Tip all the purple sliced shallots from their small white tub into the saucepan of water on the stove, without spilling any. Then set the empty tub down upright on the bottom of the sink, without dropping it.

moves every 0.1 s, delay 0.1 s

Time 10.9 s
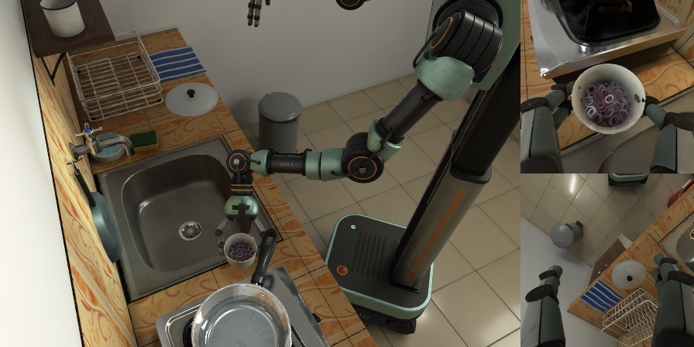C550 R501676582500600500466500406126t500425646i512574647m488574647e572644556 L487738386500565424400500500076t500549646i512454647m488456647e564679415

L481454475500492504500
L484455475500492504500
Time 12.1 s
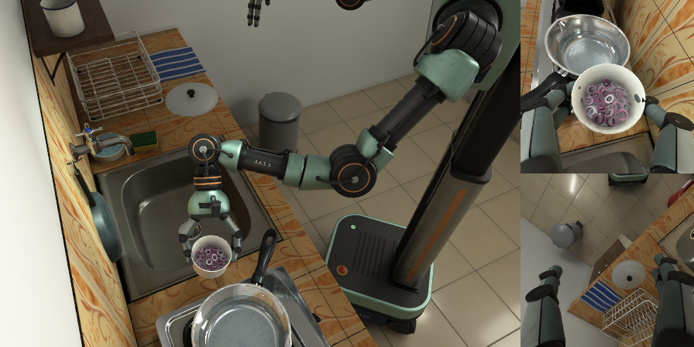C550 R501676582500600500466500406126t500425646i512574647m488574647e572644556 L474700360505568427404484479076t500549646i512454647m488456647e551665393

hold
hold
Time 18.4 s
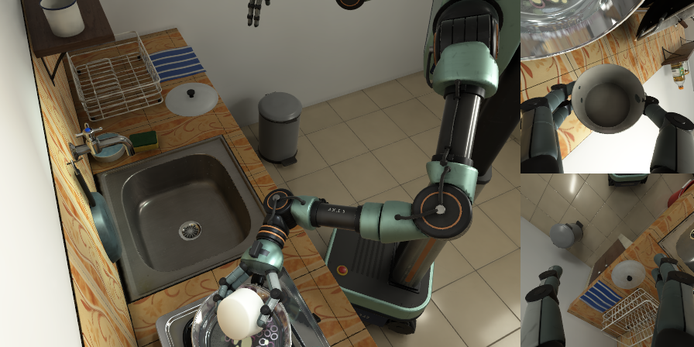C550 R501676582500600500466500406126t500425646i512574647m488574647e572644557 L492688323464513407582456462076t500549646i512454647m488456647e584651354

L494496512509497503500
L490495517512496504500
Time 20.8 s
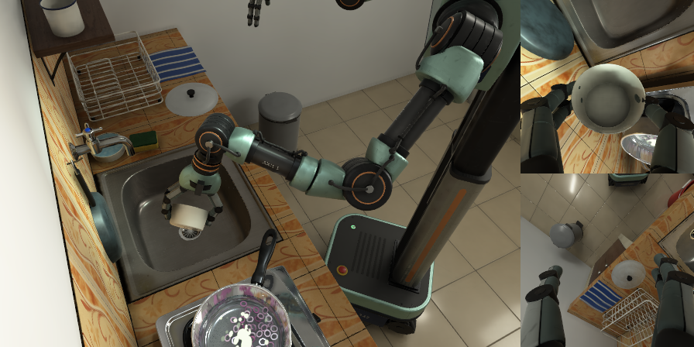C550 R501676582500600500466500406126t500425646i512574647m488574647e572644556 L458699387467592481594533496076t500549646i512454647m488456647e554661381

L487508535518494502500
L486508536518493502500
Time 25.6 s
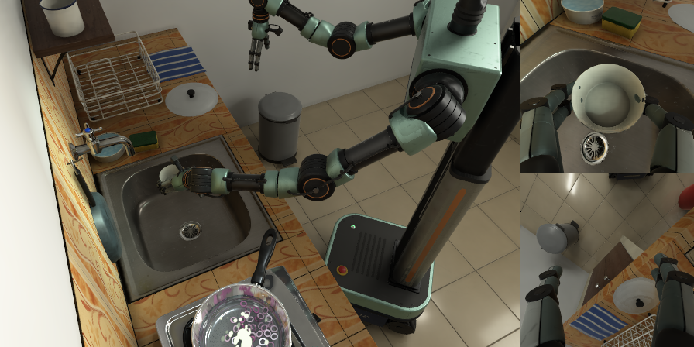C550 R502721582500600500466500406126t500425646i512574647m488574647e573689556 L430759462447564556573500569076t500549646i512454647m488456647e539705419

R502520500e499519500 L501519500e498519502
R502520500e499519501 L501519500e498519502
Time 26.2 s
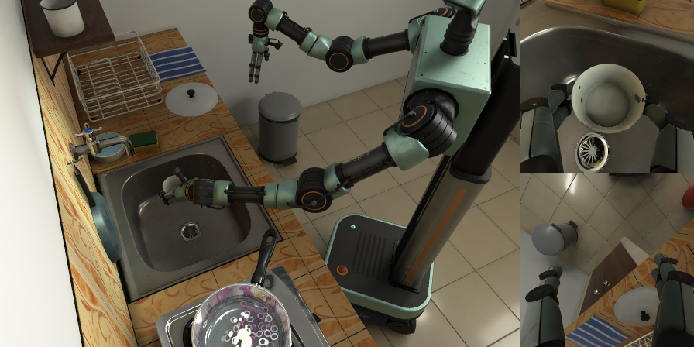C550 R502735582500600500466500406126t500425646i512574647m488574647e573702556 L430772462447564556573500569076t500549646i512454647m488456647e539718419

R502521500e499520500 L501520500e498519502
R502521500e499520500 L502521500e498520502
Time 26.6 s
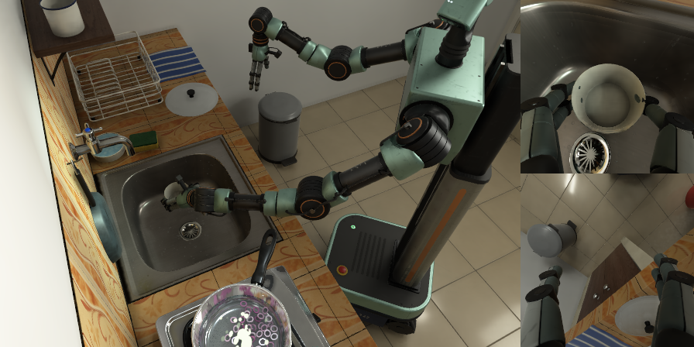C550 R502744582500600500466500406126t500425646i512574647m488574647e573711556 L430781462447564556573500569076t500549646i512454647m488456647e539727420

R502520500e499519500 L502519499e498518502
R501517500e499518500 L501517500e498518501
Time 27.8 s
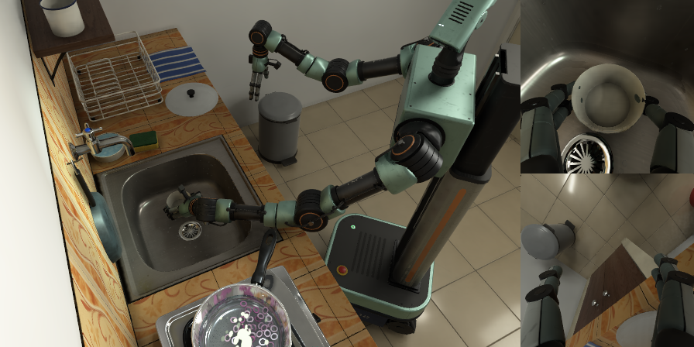C550 R501755582500600500466500406126t500425646i512574647m488574647e572723556 L430793462447564556573500569076t500549646i512454647m488456647e539741419

L502509500
L501508500
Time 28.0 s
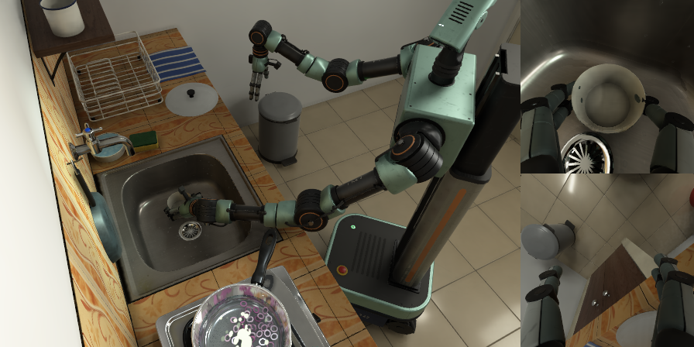C550 R502755582500600500466500406126t500425646i512574647m488574647e572723556 L431794462447564556573500569076t500549646i512454647m488456647e539740419

L502507500
L502504500
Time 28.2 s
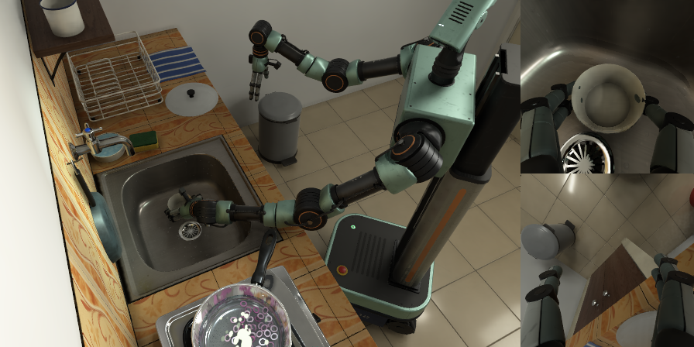C550 R502755582500600500466500406126t500425646i512574647m488574647e572723556 L431796462448565555573500569076t500549646i512454647m488456647e539740420

L502504500
L501503500
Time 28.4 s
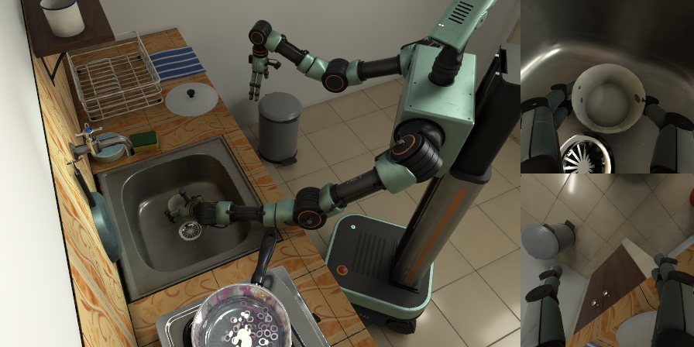C550 R502755582500600500466500406126t500425646i512574647m488574647e572723556 L431798462447565555573500569076t500549646i512454647m488456647e538740420

hold
hold
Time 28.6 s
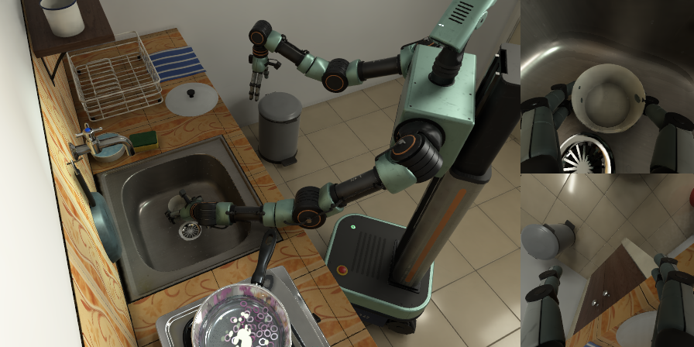C550 R502755582500600500466500406126t500425646i512574647m488574647e572723556 L431799462447565555573500569076t500549646i512454647m488456647e538739421

hold
L502499500t500494500i500505500m500505500
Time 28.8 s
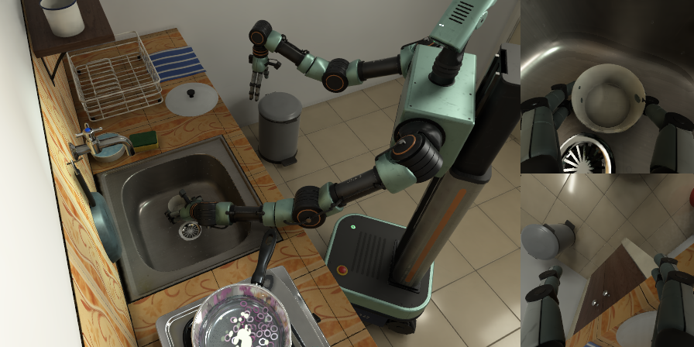C550 R502755582500600500466500406126t500425646i512574647m488574647e572723556 L431799462447565555573500569076t500549646i512454647m488456647e538739421

Lt500501500i500500501m500501500
L502498500t500502500i500499500m500499500
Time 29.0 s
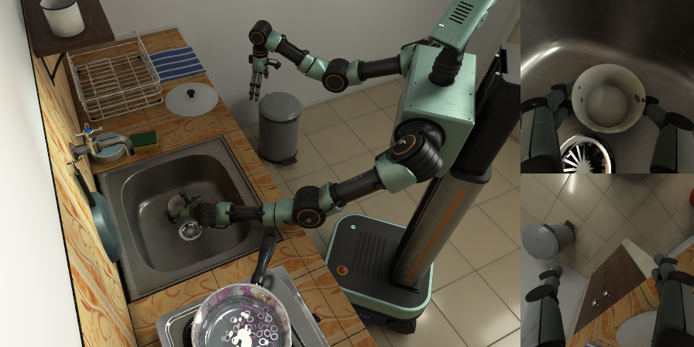C550 R502755582500600500466500406126t500425646i512574647m488574647e572723556 L431799462447565555573500569077t500549646i512454647m488456647e538739421

Lt500503500i500497500m500497500
Lt500503500i500496500m500496500
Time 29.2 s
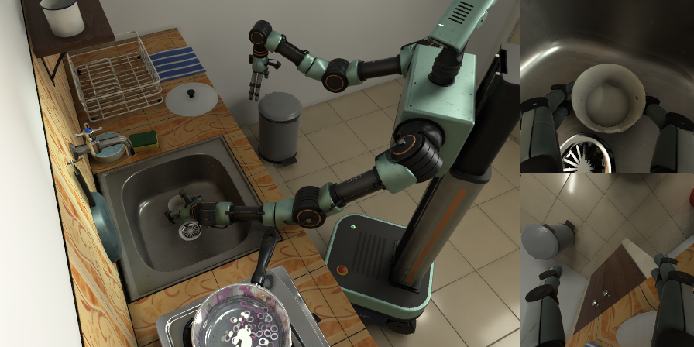C550 R502755582500600500466500406126t500425646i512574647m488574647e572723556 L431799462448565555573500569079t500550646i512453647m488455647e538739421

L502497500t500507500i500492500m500490500
L503493499t500514500i500485500m500483500
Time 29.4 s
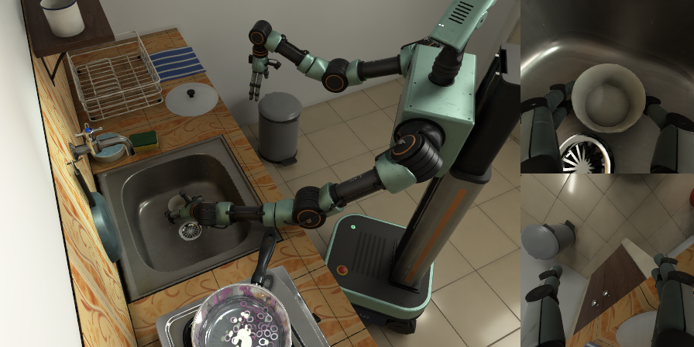C550 R502755582500600500466500406126t500425646i512574647m488574647e572723556 L431799462448565555573500569083t500552646i512451647m488453647e538739421

L504489497
L505484496
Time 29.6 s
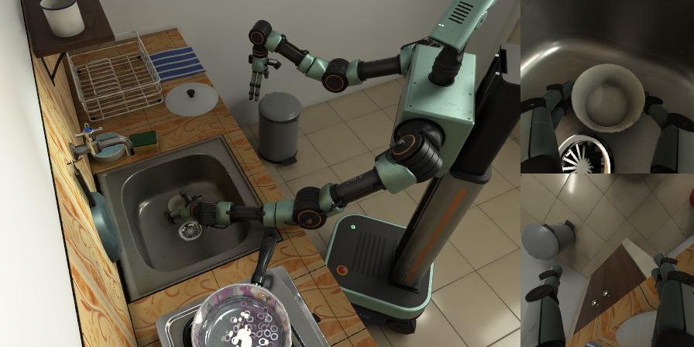C550 R501755582500600500466500406126t500425646i512574647m488574647e572723556 L431798462448565555573500569096t500558646i512445647m488445647e539740420

L507480494
L509471491500501499500
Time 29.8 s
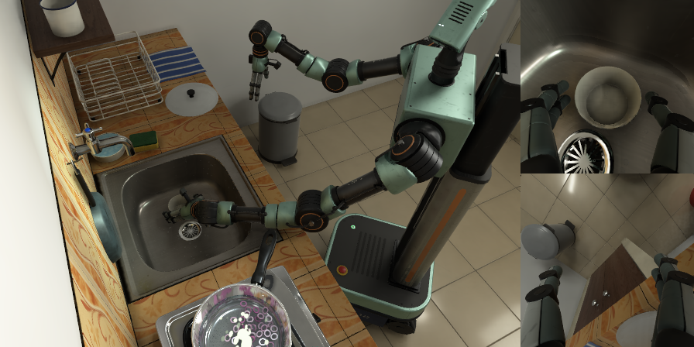C550 R502755582500600500466500406126t500425646i512574647m488574647e572723556 L432795461447565555573500569111t500565646i512437647m488437647e540742419

L511464489i500499500
L512457486500501500500
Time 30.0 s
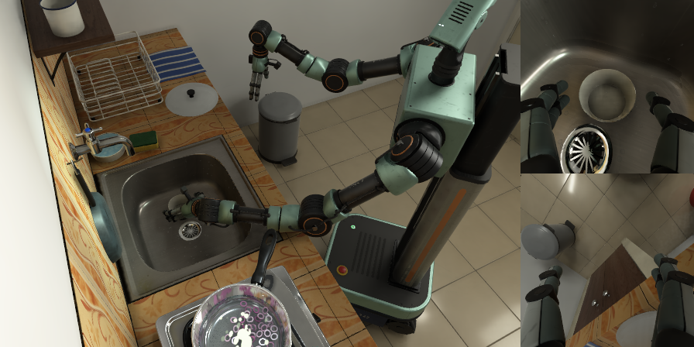C550 R502755582500600500466500406126t500425646i512574647m488574647e572723556 L433790460448565555573500569112t500566646i512437647m488437647e543744416

L513453485500502500500
L512452483t500499500
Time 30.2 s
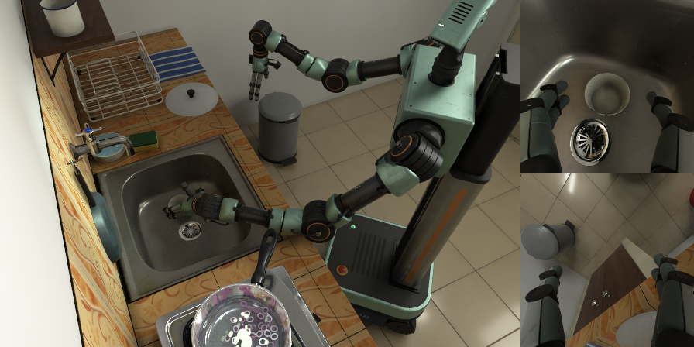C550 R502755582500600500466500406126t500425646i512574647m488574647e572723556 L436781457448565555573500568112t500566646i512436647m488436647e545745411

L511454484501503500500
L510458485
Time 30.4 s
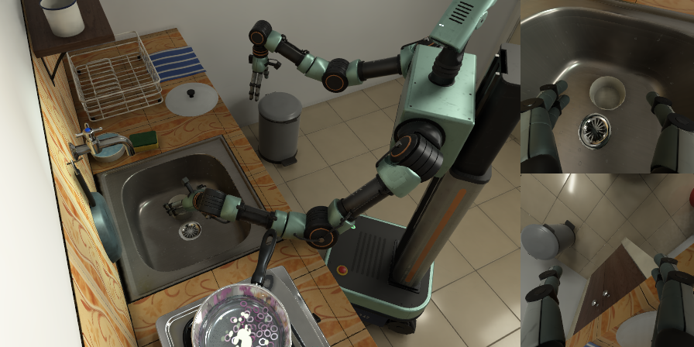C550 R502755582500600500466500406126t500425646i512574647m488574647e572723556 L438772453449566556574500567113t500566646i512436647m488436647e545745406

L509464487500502500500
L508469489500502500500
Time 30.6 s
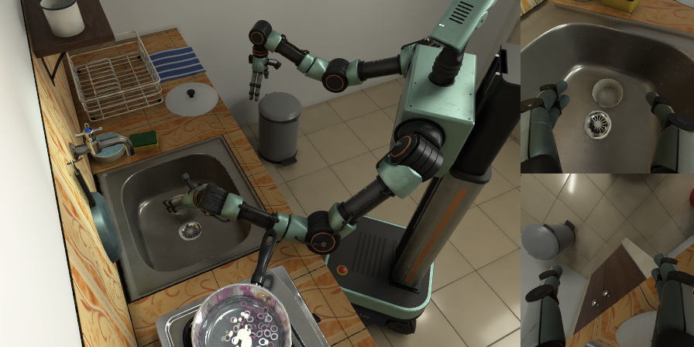C550 R502755582500600500466500406126t500425646i512574647m488574647e572723556 L440763450450565557575500566112t500565646i512436647m488436647e545743402

L506476493500502500500
L503487496
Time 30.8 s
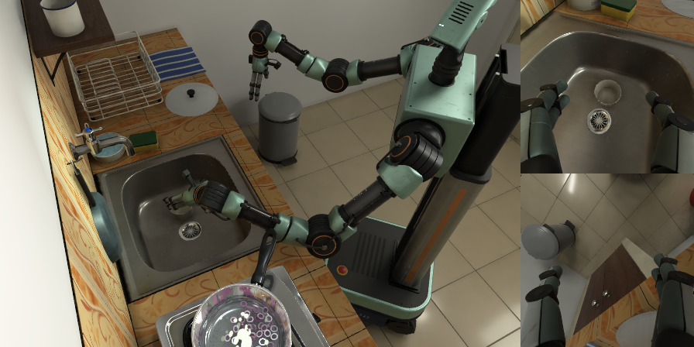C550 R502755582500600500466500406126t500425646i512574647m488574647e572723556 L441756448451565557576500565112t500565646i512436647m488436647e545742398

L501494498
hold
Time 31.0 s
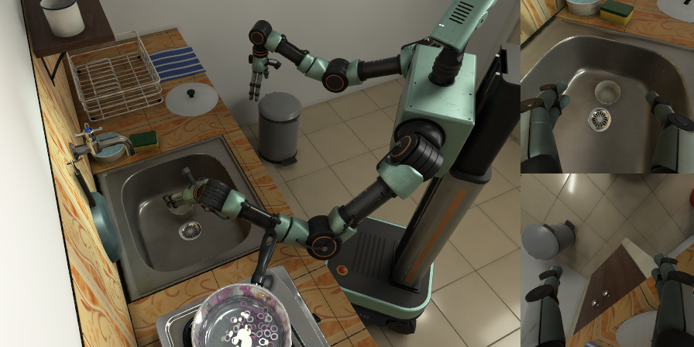C550 R502755582500600500466500406126t500425646i512574647m488574647e572723556 L442753447451565558576500565112t500565646i512436647m488436647e544741397

hold
hold
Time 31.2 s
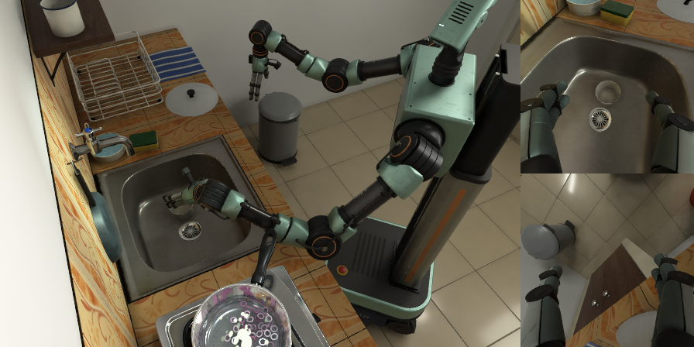C550 R501755582500600500466500406126t500425646i512574647m488574647e572723556 L442753447451565558576500564112t500565646i512436647m488436647e544741397

hold
hold
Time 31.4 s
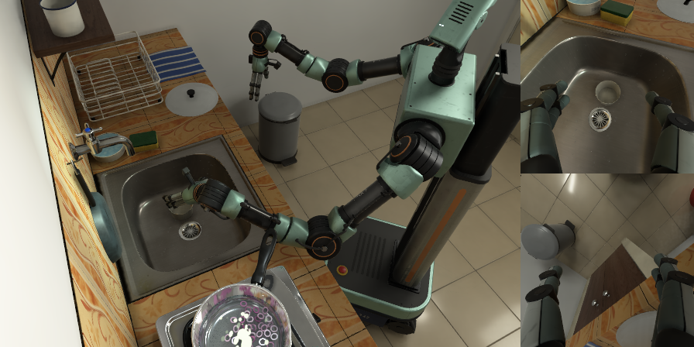C550 R501755582500600500466500406126t500425646i512574647m488574647e572723556 L442753447451565558576500564112t500565646i512436647m488436647e544741397

hold
hold
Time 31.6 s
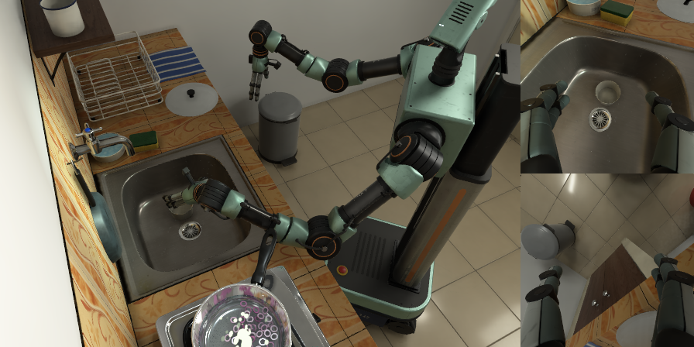C550 R502755582500600500466500406126t500425646i512574647m488574647e572723556 L442753447451565558576500564112t500565646i512436647m488436647e544741397

hold
hold
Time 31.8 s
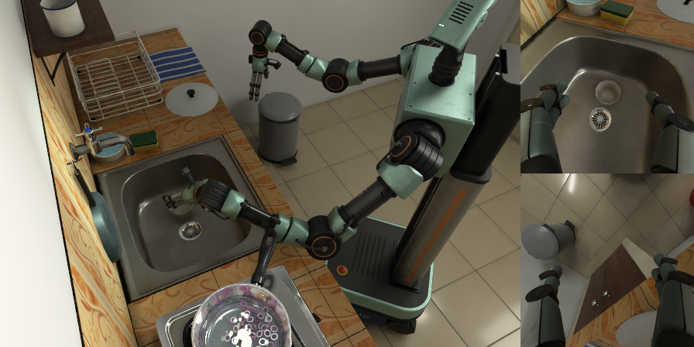C550 R502755582500600500466500406126t500425646i512574647m488574647e572723556 L442753447451565558576500564112t500565646i512436647m488436647e544741397

hold
hold
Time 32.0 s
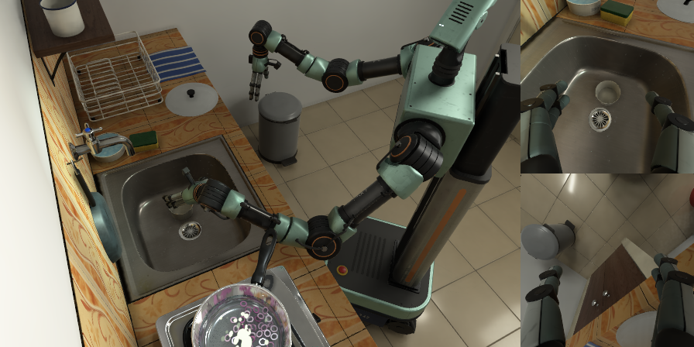C550 R502755582500600500466500406126t500425646i512574647m488574647e572723556 L442753447451565558576500564112t500565646i512436647m488436647e544741397

hold
hold
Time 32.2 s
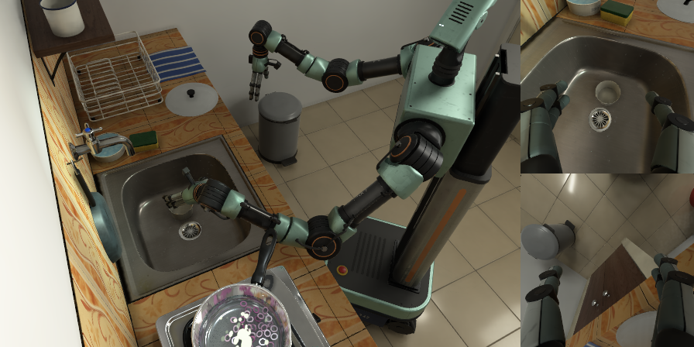C550 R502755582500600500466500406126t500425646i512574647m488574647e572723556 L442753447451565558576500564112t500565646i512436647m488436647e544741397

hold
hold
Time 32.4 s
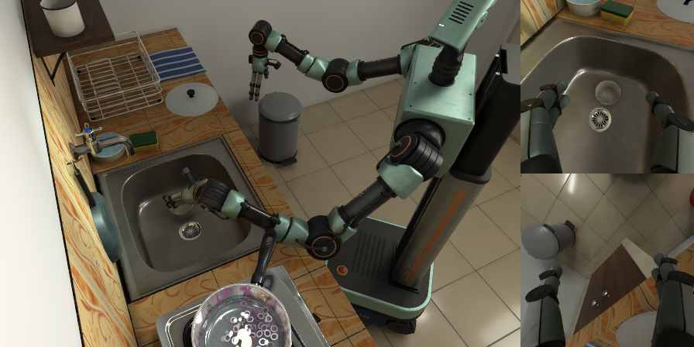C550 R502755582500600500466500406126t500425646i512574647m488574647e572723556 L442753447451565558576500564112t500565646i512436647m488436647e544741397

done
